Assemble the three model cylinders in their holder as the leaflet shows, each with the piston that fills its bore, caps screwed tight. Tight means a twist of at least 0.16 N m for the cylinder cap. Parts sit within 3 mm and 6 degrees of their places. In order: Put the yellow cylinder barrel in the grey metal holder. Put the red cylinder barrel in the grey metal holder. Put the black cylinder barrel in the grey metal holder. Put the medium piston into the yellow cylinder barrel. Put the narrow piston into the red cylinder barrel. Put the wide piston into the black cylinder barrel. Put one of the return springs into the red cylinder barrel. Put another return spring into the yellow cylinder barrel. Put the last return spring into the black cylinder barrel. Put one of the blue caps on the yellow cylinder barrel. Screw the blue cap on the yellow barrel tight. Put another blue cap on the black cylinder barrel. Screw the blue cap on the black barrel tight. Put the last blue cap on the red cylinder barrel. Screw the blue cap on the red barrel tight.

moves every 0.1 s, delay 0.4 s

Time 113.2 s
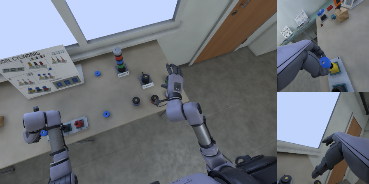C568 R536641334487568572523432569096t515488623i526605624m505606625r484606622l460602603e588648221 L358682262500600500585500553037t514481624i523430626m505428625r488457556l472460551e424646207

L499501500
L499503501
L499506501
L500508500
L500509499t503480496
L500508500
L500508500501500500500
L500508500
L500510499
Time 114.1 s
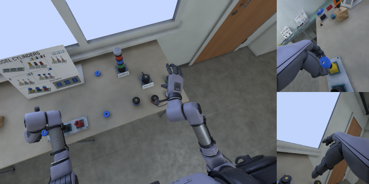C568 R536641334487568572523432569096t515488623i526605624m505606625r484606622l460602603e588648221 L358684262500600500585500553037t514481624i523430626m505428625r488457556l472460551e424646207

L500511500
L500511500
L500507501
L500503500
L500501500
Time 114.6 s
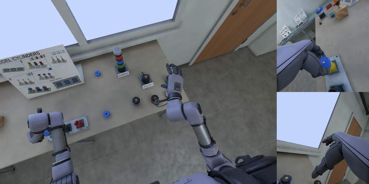C568 R536641334487568572523432569096t515488623i526605624m505606625r484606622l460602603e588648221 L358689262500600500585500553037t515481624i523430626m505429625r488457556l472460551e425646207

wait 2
L501501501500508500500t502478495i499511497m500510497
L502501502500518500500t502477495
L502502501500533500500
L502502501500546500500
L502502500500553500500
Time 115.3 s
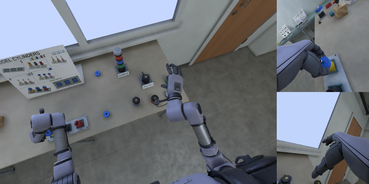C568 R536641334487568572523432569096t515488623i526605624m505606625r484606622l460602603e588648221 L358692262500600500585500553037t515481624i523430625m505429625r488457556l472460551e426646207

L502501500500554500500
L502501499500555499500
L502502499501556499500
L501502499501556499500
L501501499501555499500
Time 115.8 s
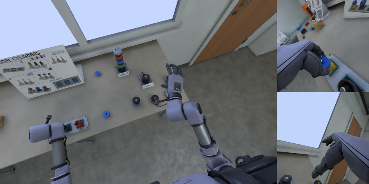C568 R536641334487568572523432569096t515488623i526605624m505606625r484606622l460602603e588648221 L359692263500600500600500493037t515481624i523430625m505429625r488457556l472460551e425647190

L501502498501552499500
L500502498500550499500
L500502498500549499500
L500502498500549499500t500477494
L500502498500551500500
